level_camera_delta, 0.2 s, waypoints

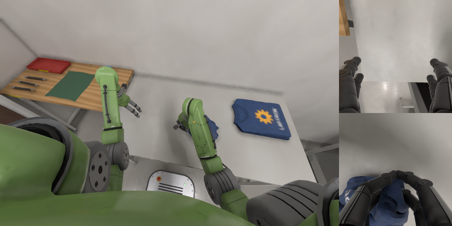R 88 675 320, -5 99 12, -64 -12 76, 0, tips 19 -3 146, 18 6 147, -18 2 146, -18 -19 145. L -248 581 371, 0 100 0, 98 0 -19, 126, tips 18 74 147, 18 -74 147, -18 -74 147, -18 74 147. Base. Head 11 58. Camera 781, 0 85 52, 100 0 0

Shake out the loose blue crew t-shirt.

R505454504507493501500t500531478i500456465m500461468r500541476 L500500500500500500500 B500500500
